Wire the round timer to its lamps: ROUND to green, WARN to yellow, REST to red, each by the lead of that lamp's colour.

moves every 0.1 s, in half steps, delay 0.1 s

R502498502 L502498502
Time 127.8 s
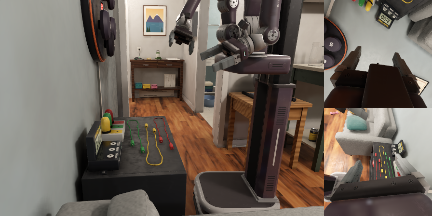C516 R519504522491558419408464484094e562416585 L538515453409539487526530408094e592425472

B501504501
B503513503
B505526506
B507539510
R498502488 B509549513
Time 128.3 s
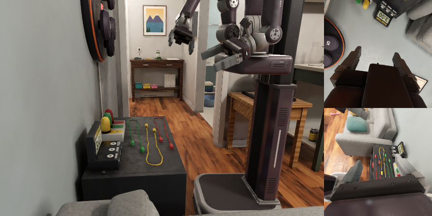C516 R518504512493558419409464483094e560416574 L538515444409539485528529409094e591425462

B511557514
B512561515
B512563516
B511561516
B510557514
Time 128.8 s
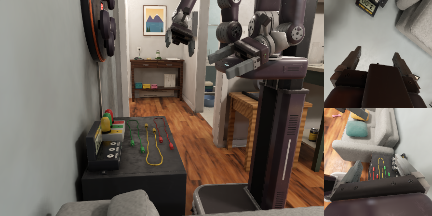C516 R515504473497558419410464477094e554416539 L539515406410540480533530410094e591425429

L502498502 B509549512
B507539510
B505527507
B503513504
hold
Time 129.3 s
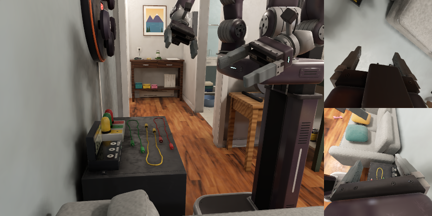C516 R515504451500558419410464474094e551416519 L540515385411540478536530412094e592425410

hold
hold
hold
hold
hold
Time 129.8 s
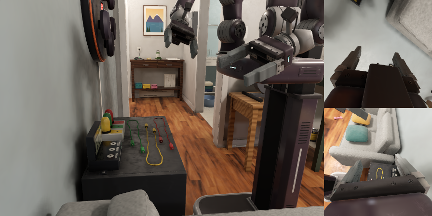C516 R515504452500558419410464474094e551416519 L540515386411539477536530412094e592425410

hold
hold
R501500502 L501500502
R501508502e500510500 L501508502e500510500
R500524500e500526500 L500524500e499524502
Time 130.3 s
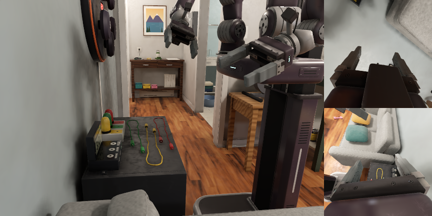C516 R515505452500558419410464474094e551417519 L541516386411539477536530412094e592426410

R499538502e500540500 L499538502e500540500
R499550502e497548497 L499550502e500550494
R501554502e493550496 L499554502e501554490
R502548501e498546499 L499546502e501548496
R499544502e500544500 L501542502e500544500
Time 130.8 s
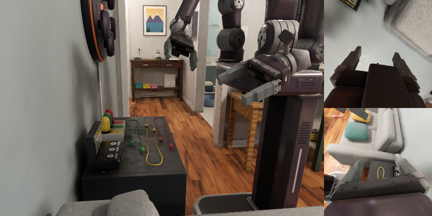C516 R515518452500558419410464474094e550429519 L540529386411539477536530412094e592438408

R499542502e500544500 L501542502e501544502
R501542502e502544501 L501542502e499544502
R501534502e507540504 L500534500e500536508
R499520502e509528504 L500520500e499524512
L501506502
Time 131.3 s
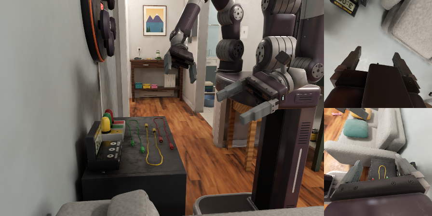C516 R515528452500558419410464474094e551439519 L540539386411539477536530412094e592448410

hold
hold
hold
hold
R487500511501504498460 L502498501501496496460
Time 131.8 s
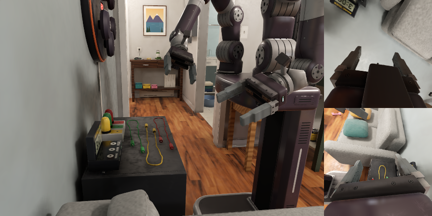C516 R515528452500558419410464474094e551439519 L540539386411539477536530412094e592448410

R467504522501508496460 L502498501505492489460
R436520539504514493460 L504500499511484482467
R414536554507516489488 L505500495517476475500
R409554557508516486500 L508500494519470474500
R414568554508516484500 L510500494522466479500
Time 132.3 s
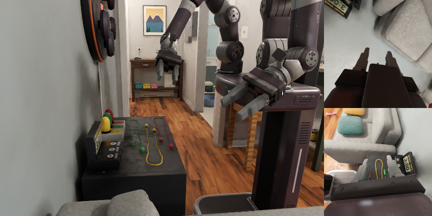C516 R498535462496562421405472483050e539445521 L542539384424556468555532423050e589440422

R423580548508512484500e453530504 L512498493523462483500e492470546
R431590544508510484500 L512498493526458486500
R438598538506506483500 L512500493527456491500
R446602533506504485500 L512500493526456494500
R453606529508502486500e424586505 L512500493528452497500e502494517
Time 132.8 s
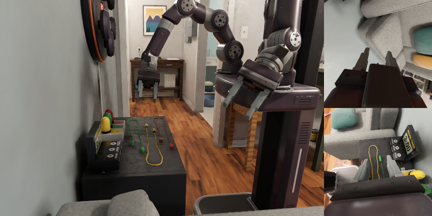C516 R479559473501567426401489488050e518465524 L544539382444572459582540459050e588434433

R462610525507500487500 L514500493527450499500e504494524
R475608518507500489500 L514498495527450501500
R484598512506500491500 L516498496527450501500
R492572506503500495500 L516498496526448503500
R498544501502500499500 L514498495526450505500
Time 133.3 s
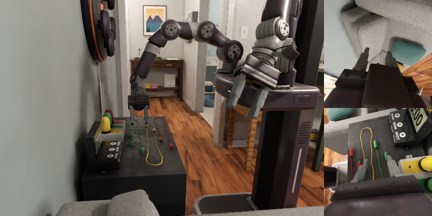C516 R472585477509570429401500487050e505488524 L547539381464583457588545512050e589433437

R502520501 L509498498519462505500
L509500498512474501500
L507498498508482500500
L506498502508484502500
L506498502508484502500
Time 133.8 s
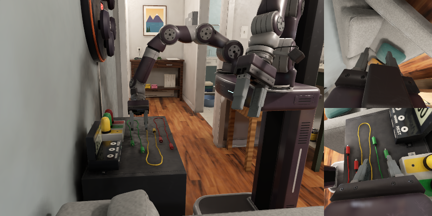C516 R473588477509571430401500487050e505490524 L549539381472587460580544540050e589433437

L506498500508480502500
L507498498514468504500e495498495
L511500499519454505500
L513500499521446507500
L512498501523442508500
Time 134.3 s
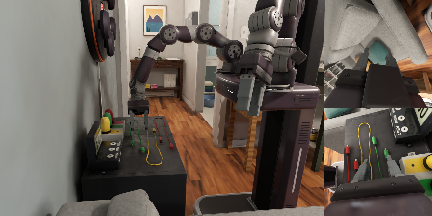C516 R472588477509571430401500487050e505490524 L551539380480592465559540570050e588433436

L510496501523444508500
L510498501521444507500
L510498501521444507500
L508498502521444507500
L508498502520442509500
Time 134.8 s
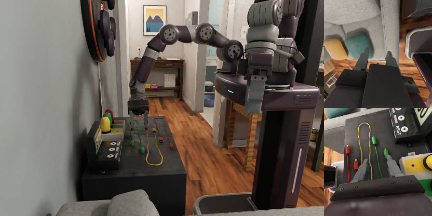C516 R472588477509571430401500487050e505490524 L553539381489597476511525596050e586433433

L508498502520442509500
L507498504520442509500
L506498502521444507500
L506498502521444507500
L503496503520444509500
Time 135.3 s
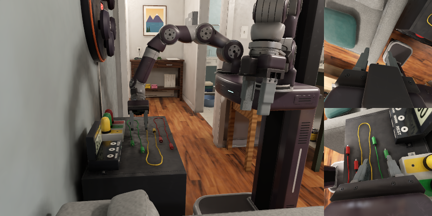C516 R472588477509571430401500487050e505490524 L554539381490599490458505591050e585433429

L503496503520442509500
L504496501520444509500
L504496501521444507500
L503496503521442507500
L502496501523442508500
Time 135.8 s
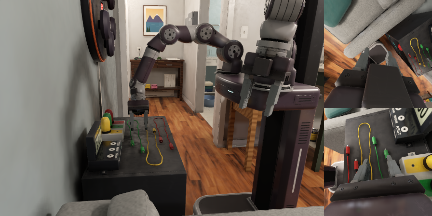C516 R472588477509571430401500487050e505490524 L555538381484599502418485555050e585433425

L502496501522444510500
L502496501520444509500
L502496501521444507500
L502496499523444508500
L501494496525444508500
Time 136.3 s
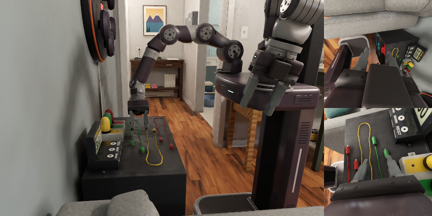C516 R473588477509571430401500487050e505490524 L555537381472595511404471502050e586434421

L501494498525444508500
L502496499523446508500
L503496497523446508500
L503494497525446508500
L503494497525444508500
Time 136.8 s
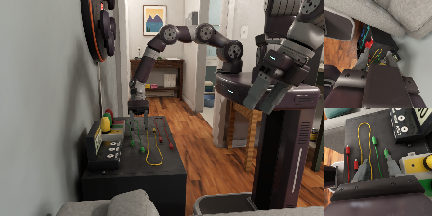C516 R473588477509571430401500487050e505490524 L555536380457589514420470448050e588435418

L503494495525446508500
L503494495527448509500
L503496495527448509500
L503496495527446509500
L503494495527446509500
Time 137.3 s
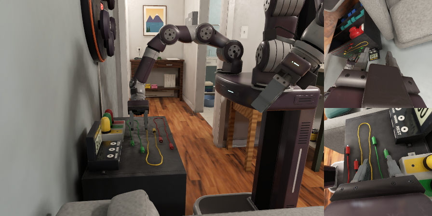C516 R472588477509571430401500487050e505490524 L555535378444582510460484410050e590435416

L503494495525452508500
L505496495523456508500
L505496495517468506500
L505496497510480503500
L504498499504490501500
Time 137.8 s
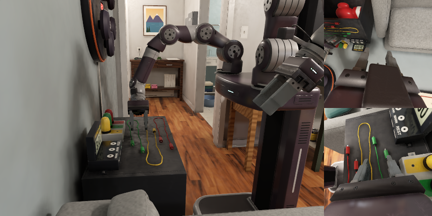C516 R472588477509571430401500487050e505490524 L556534376436577504494500400050e592435415

hold
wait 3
R501498502
L503496503
R501496502
hold
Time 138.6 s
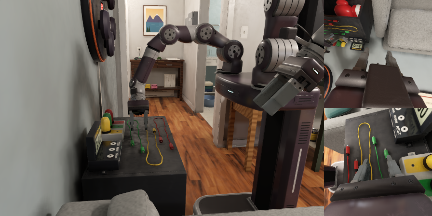C516 R472588477509571430401500487050e505489524 L557534376436577503495500400050e592435416

hold
hold
R479512468500498500500
R457522441500496500500
R467518454500496500500
R488504482
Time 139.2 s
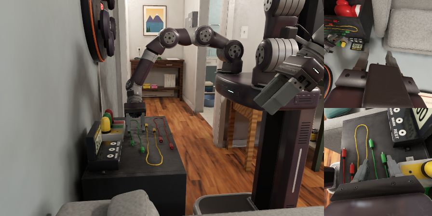C516 R467591469511571430401500485050e503497519 L557534376436577503495500400050e592435416

hold
hold
R501498502
hold
hold
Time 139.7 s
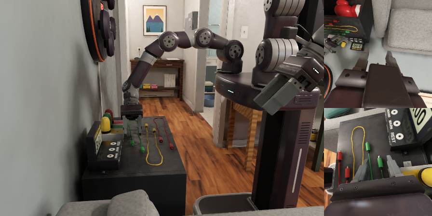C516 R467591469511571430401500484050e503497519 L557534376436577503495500400050e592435416

hold
R501498502500500500471
hold
hold
hold
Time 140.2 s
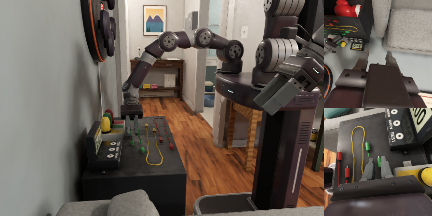C516 R467591469511571430401500485021e503497519 L557534376436577503495500400050e592435416

hold
R501502498
R499510496
R500522494499496502500
R499528496499494502500
R499528498
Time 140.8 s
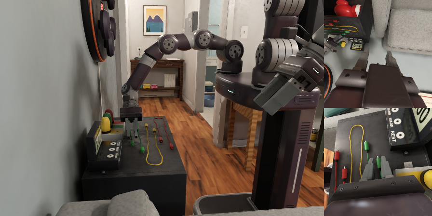C516 R466595467513571431402500482021e503502518 L557534376436577503495500400050e592435416

R500522500500498500500
R500514500
R502508501498498501500
hold
R501500502500500500500
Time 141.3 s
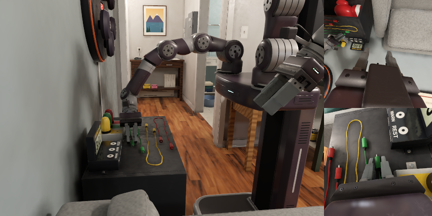C516 R466599467514570430402499480021e502507518 L557534376436577503495500400050e592435416

hold
R500498500500500500490
hold
hold
R501498502
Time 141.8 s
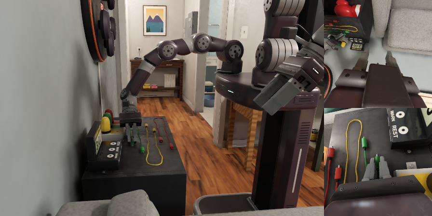C516 R466599467514570430402500480014e502507518 L557534376436577503495500400050e592435416

hold
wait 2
R501482502505498505490
R503464505510492511500
R506450508521482524500
R507446512530474537500
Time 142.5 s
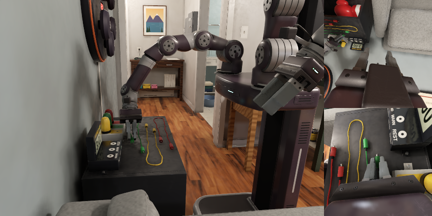C516 R466593468511577437404492474013e504497516 L557534376436577503495500400050e592435416

R508444519535468542500
R510448525534466544500
R508450531536464545500
R507454537534464544500
R505456543534462544500
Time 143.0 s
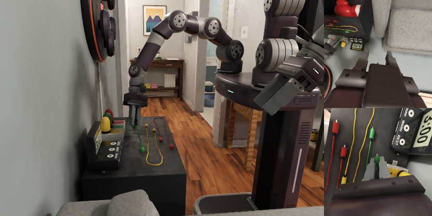C516 R468580475490593464425469442013e514473511 L557534376436577503495500400050e592435416

R505460551536462545500
R503466559536462543500
R499472566538462543500
R490482570536460543500
R481494572536460543500 L501498502
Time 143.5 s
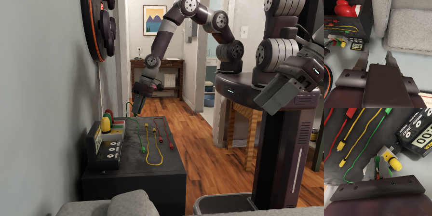C516 R467572490461591485464471411013e522460512 L557534376436577503495500400050e592435416

R469514572539460541500
R457528563537460541500
R448536542533460540500
R449536522528464536500
R461528508518476527500e463552499 Le500502500
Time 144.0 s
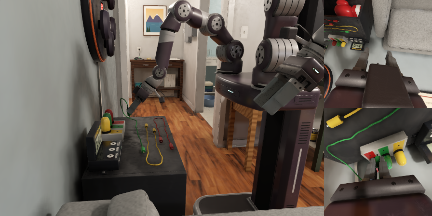C516 R455579503435575493505495400013e515470514 L557534376436577503495500400050e592435416

R476520504508486517500
R489510503
hold
hold
hold
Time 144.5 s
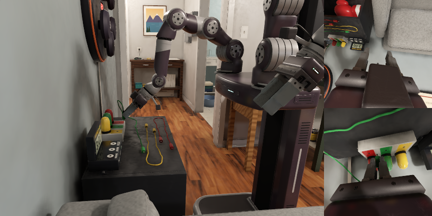C516 R452581503430571491512500401013e511474514 L557534376436577503495500400050e592435416

hold
R492502483
R484502465502500501500
R485502463
R487500470
R494500484
